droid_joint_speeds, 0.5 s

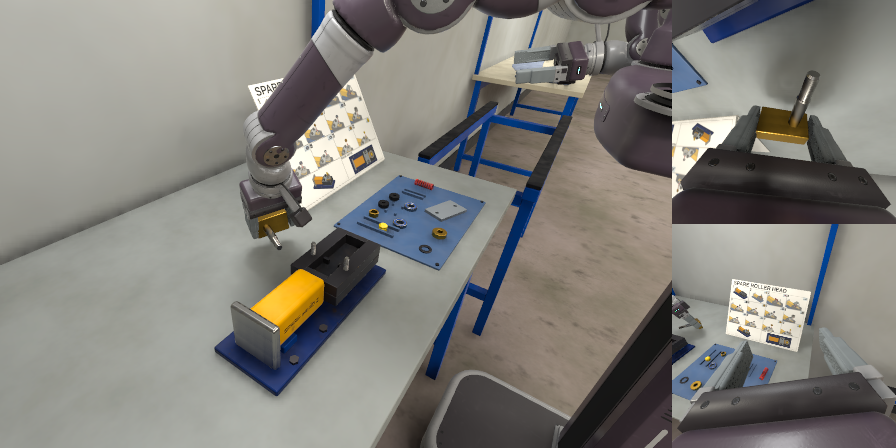R joints 60 15 61 132 -71 -86 137, 325 -223 318, 94 26 -22, 31 -92 25, 94. L joints 24 84 2 57 -138 -35 95, 592 332 57, 29 -29 -91, 47 87 -13, 65. Torso joints 906. Base. Camera 174 766 448, 45 -71 -54, -82 -56 6

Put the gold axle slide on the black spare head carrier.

[0.00, 0.00, 0.00, 0.00, 0.00, 0.00, 0.00, 0.00, -0.02, -0.05, -0.03, 0.11, 0.18, 0.10, 1.02, 0.46, 0.000, 0.000, 0.000, 0.000]
